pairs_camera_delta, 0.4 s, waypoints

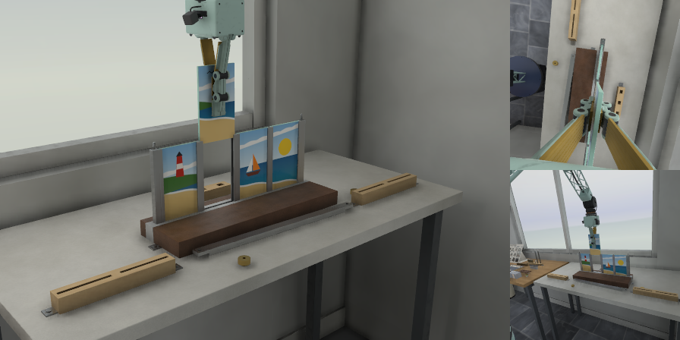R -90 -149 1380, 0 95 31, -65 -23 72, 5. Base. Camera 567, 1 -95 -31

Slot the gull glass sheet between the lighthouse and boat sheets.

position x=+1 y=+98 z=+31 rotation rx=+0.2 ry=-0.1 rz=+0.2 grip=-5 | base forward=+0 left=+0 turn_left=+0.0
